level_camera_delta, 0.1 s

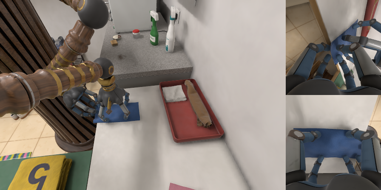R -172 580 424, -1 100 1, -77 -1 64, 113, tips 0 -67 179, 67 0 179, 0 66 179, -66 0 178. L -293 590 443, 74 64 -19, 62 -54 57, 32, tips 0 26 179, 25 0 179, 0 -25 178, -27 0 179. Base. Camera 1419, -4 74 68, 100 5 0

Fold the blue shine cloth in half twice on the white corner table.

R500502500500500499502t500501500i500499500m501502500r500500500 L500499503500500500487t500496500i496500500m500504500r503500500 B500500500
